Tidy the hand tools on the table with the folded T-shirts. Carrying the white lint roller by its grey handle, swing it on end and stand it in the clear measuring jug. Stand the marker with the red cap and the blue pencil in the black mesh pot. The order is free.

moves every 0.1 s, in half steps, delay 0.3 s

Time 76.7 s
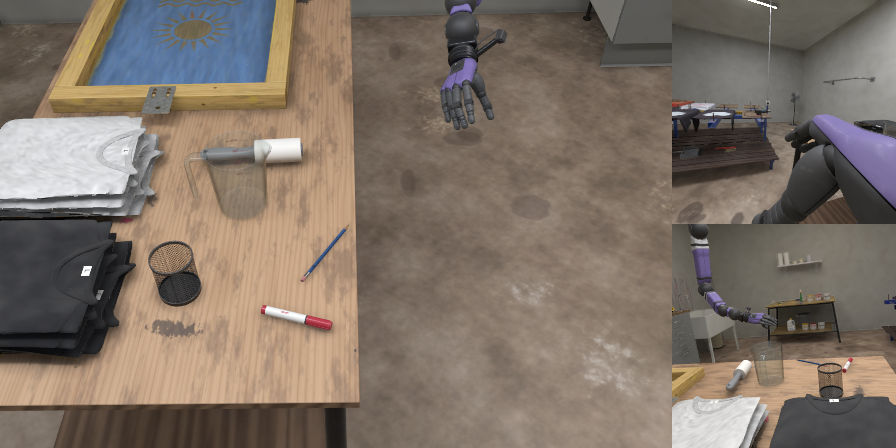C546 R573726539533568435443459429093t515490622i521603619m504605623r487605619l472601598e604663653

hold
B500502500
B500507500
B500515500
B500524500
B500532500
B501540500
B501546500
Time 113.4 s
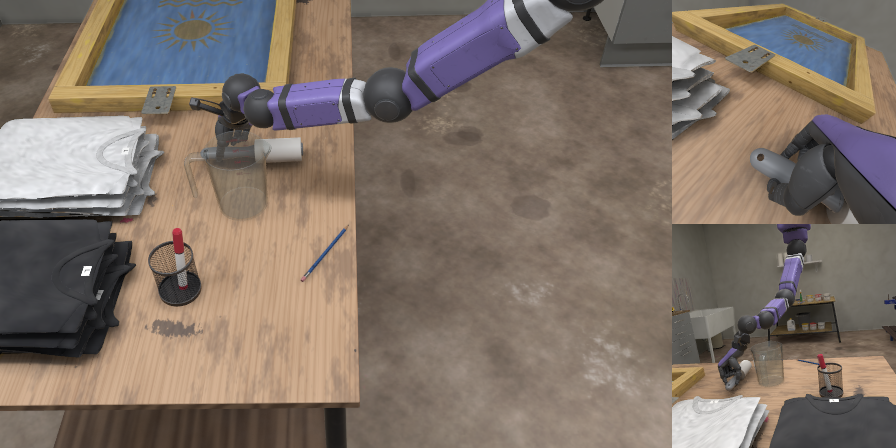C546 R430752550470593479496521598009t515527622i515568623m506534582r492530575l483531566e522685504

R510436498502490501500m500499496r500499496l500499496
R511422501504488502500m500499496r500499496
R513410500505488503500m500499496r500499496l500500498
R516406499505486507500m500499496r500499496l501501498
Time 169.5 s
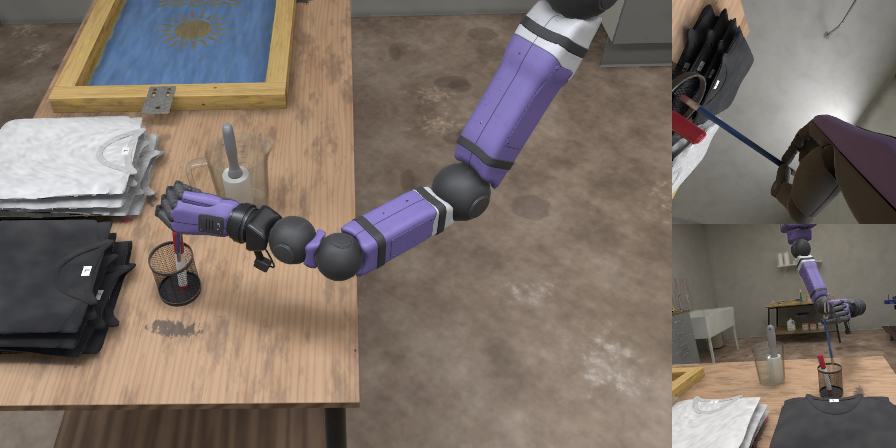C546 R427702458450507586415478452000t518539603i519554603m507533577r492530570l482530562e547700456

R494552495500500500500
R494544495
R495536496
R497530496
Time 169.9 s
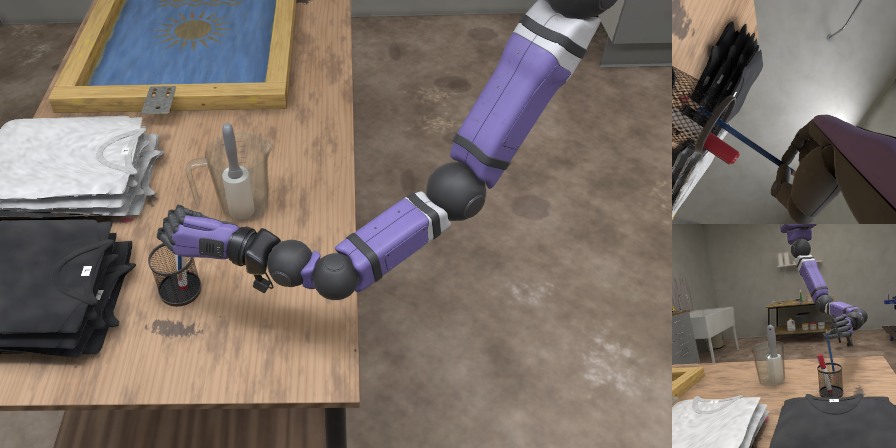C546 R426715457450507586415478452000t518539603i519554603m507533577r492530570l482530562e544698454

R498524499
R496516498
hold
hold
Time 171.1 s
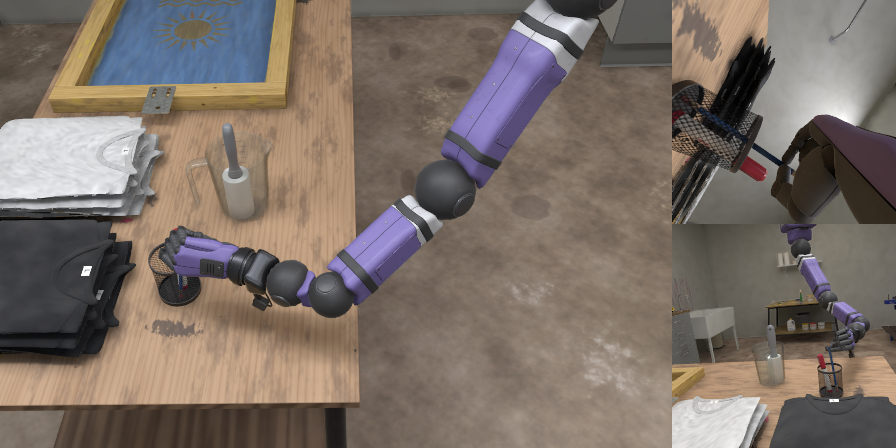C546 R425723456450507586415478452000t517538603i519555603m507534577r492530570l482530562e540694450

R500500500t500492499m500500506r500500505l500501504
Rt500495500m500501506r500500505l500501505
Rm500501505r500501504l500502504
R501498498l500501502
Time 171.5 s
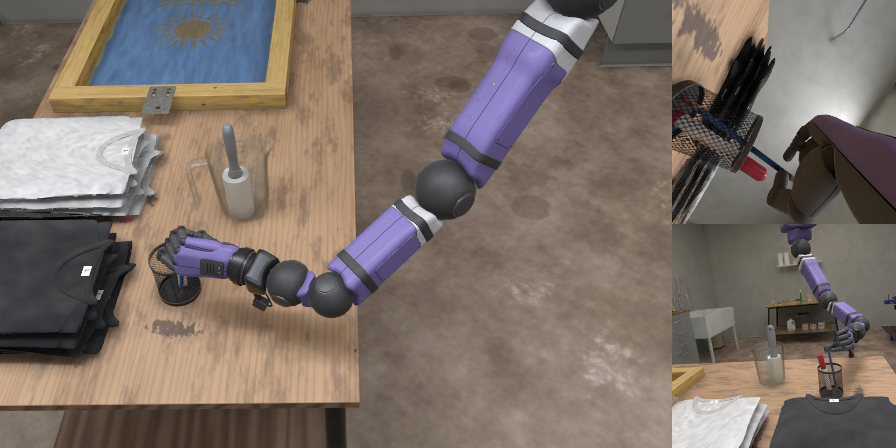C546 R425723456450507586415478452008t517527604i518567605m507534581r492530574l482531565e540694450

R504488495m499501503r500501502l500501502
R511476492m499501502l500500503
R520462487m500501502
R528450485m500501501
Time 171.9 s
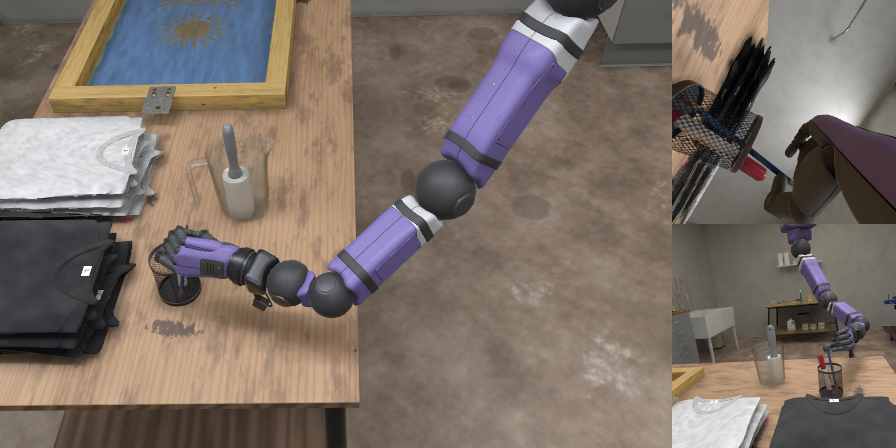C546 R425722456450507586415478453010t517527604i517568606m506535585r492531577l482532568e541695451

R543442485
R557438492
R571444501
R572452508
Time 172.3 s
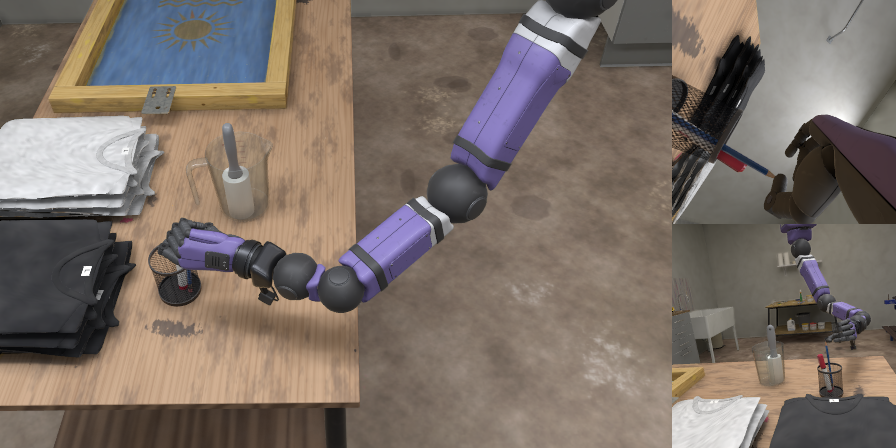C546 R430713453450508586415478452010t517527604i517569606m506536587r492531578l482532570e548700453

R568462511
R560468509
R551472509
R541478507
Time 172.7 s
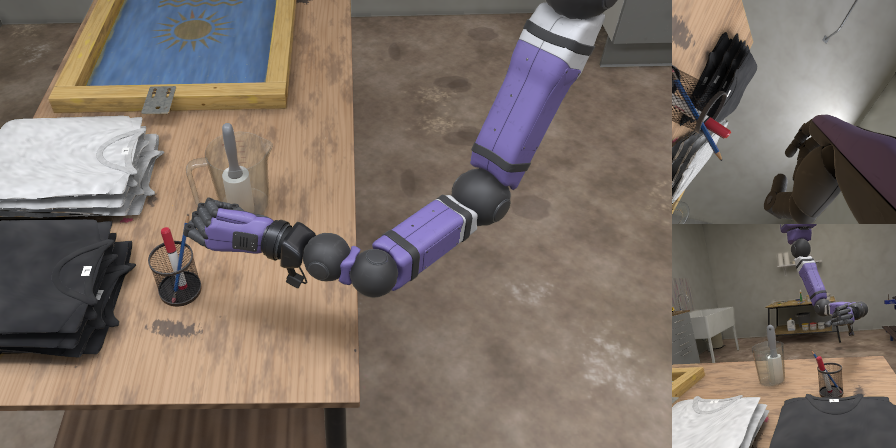C546 R444703454450508586415479452010t517527604i517569606m506536587r492531578l482532570e560707458

R524488505
hold
hold
hold
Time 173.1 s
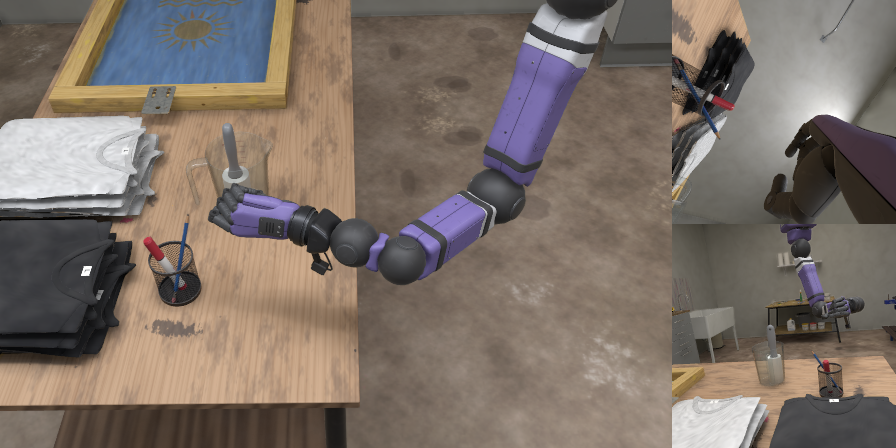C546 R453699456450508586415478452010t517527604i517569606m506536587r492531578l482532570e565709461

hold
hold
hold
hold
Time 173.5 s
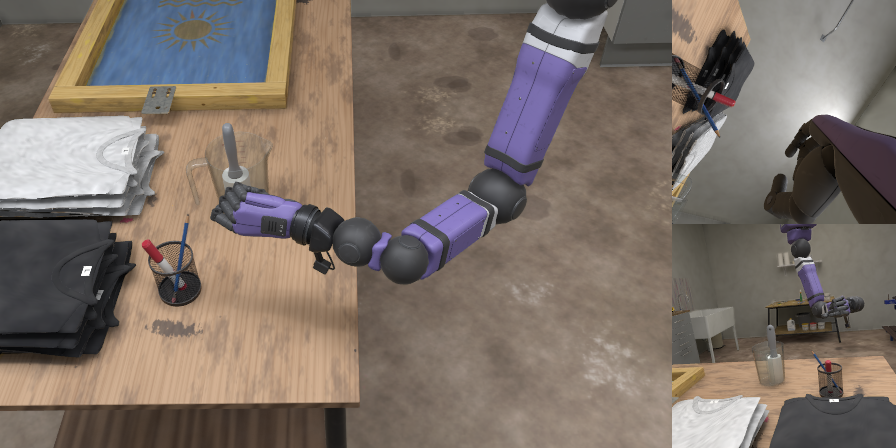C546 R453699456450507586415478452010t517527604i517569606m506536587r492531578l482532570e565709461

hold
hold
hold
hold
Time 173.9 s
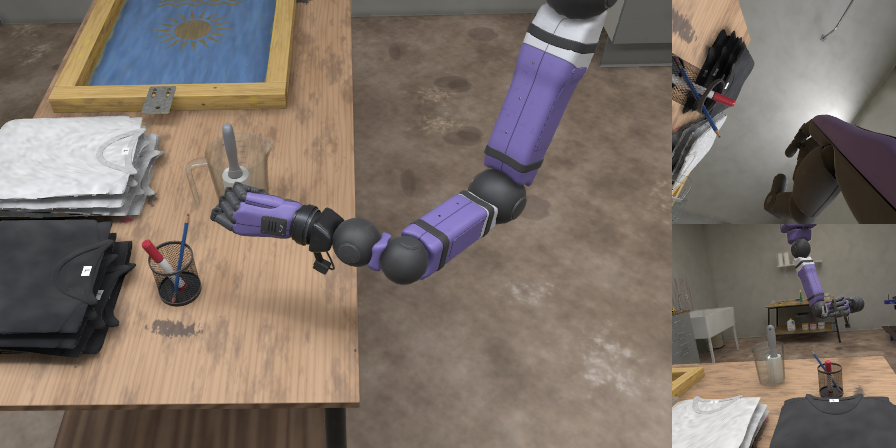C546 R453699456450507586415478452010t517527604i517569606m506536587r492531578l482532570e565709461

done
